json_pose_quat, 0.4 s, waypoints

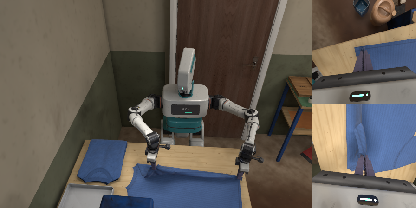R 582 -202 132, -1 0 -100, 99 -16 -1, 5. L 581 320 62, 0 0 -100, 99 -15 0, 4. Base. Camera 1509 -110 1387, -77 -6 -63, -5 100 -3
{"right": {"position": [0.582, -0.202, 0.132], "rotation": [0.004, -0.762, -0.648, 0.003], "gripper": 0.005}, "left": {"position": [0.581, 0.320, 0.062], "rotation": [0.001, -0.759, -0.651, 0.001], "gripper": 0.004}, "base": [0.000, 0.000, 0.000]}

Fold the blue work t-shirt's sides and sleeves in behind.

{"right": {"position": [0.619, -0.207, 0.077], "rotation": [0.000, -0.762, -0.648, 0.000], "gripper": 0.007}, "left": {"position": [0.593, 0.318, 0.045], "rotation": [0.001, -0.759, -0.651, 0.000], "gripper": 0.000}}
